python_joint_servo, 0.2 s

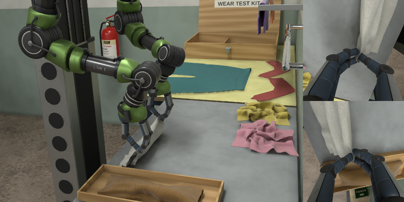R joints -3 -27 106 2 -110 4, 233 -210 880, 15 0 -99, 99 0 15, 0, tips 0 -8 145, 12 6 147, -12 5 146. L joints -42 -17 99 21 -105 44, 235 46 880, 15 0 -99, -99 0 -15, 0, tips 0 17 143, 12 3 144, -12 5 143. Torso joints 824. Base. Camera 628 -1185 1405, -32 89 -34, 95 32 -5
right.servo_j([-0.060, -0.476, 1.848, 0.034, -1.919, 0.066])
right.gripper.move(0.000)
right.move_thumb(0.000, -0.008, 0.145)
right.move_index(0.012, 0.006, 0.147)
right.move_middle(-0.012, 0.005, 0.146)
left.servo_j([-0.742, -0.299, 1.730, 0.371, -1.836, 0.764])
left.gripper.move(0.000)
left.move_thumb(0.000, 0.017, 0.143)
left.move_index(0.012, 0.003, 0.144)
left.move_middle(-0.012, 0.005, 0.143)
torso.move(0.824)
base.move(0.000, 0.000, 0.000)

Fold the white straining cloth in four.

right.servo_j([-0.050, -0.367, 1.704, 0.031, -1.937, 0.056])
right.move_thumb(0.000, 0.015, 0.133)
right.move_index(0.012, -0.013, 0.137)
right.move_middle(-0.012, -0.011, 0.138)
left.servo_j([-0.659, -0.216, 1.588, 0.366, -1.850, 0.672])
left.move_thumb(0.000, 0.002, 0.137)
left.move_index(0.012, 0.016, 0.137)
left.move_middle(-0.012, 0.015, 0.138)
